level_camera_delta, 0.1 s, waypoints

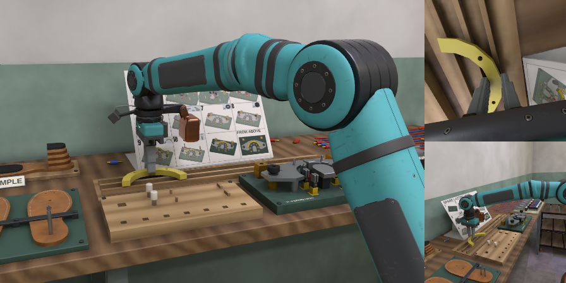R -155 360 1008, 0 100 0, -36 0 93, 20. Base. Camera 379, 0 28 96, 100 -2 0

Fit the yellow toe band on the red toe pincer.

R500470500500500500481 B500499501
